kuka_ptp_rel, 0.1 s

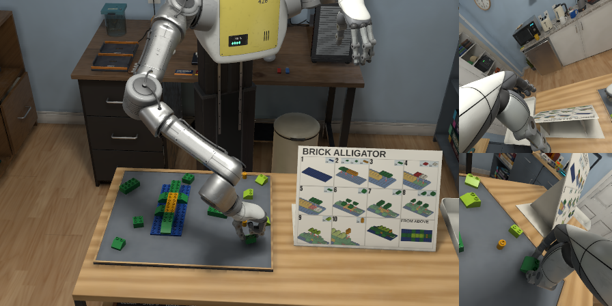R joints 61 47 -80 74 117 -45 -67, 663 -211 42, 0 0 -100, 7 100 0, 13, tips 15 30 134, 18 71 135, 7 47 75, -11 43 66. L joints 99 59 -61 126 80 -96 87, 578 97 552, 0 0 -100, -100 0 0, 104, tips 9 10 133, 25 -112 135, 6 -113 135, -11 -113 131. Torso joints 831. Base. Camera 1781 -711 1222, -76 29 -58, 36 93 1

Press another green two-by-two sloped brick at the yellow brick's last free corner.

R: PTP_REL {A1 0.33, A2 1.89, A3 -0.95, A4 3.00, A5 -1.05, A6 2.21, A7 3.36}
R: GRIP(0.5)
R: SET_middle({middle_x 0.0, middle_y 0.0, middle_z -1.1})
R: SET_ring({ring_x 0.0, ring_y 1.0, ring_z -1.1})
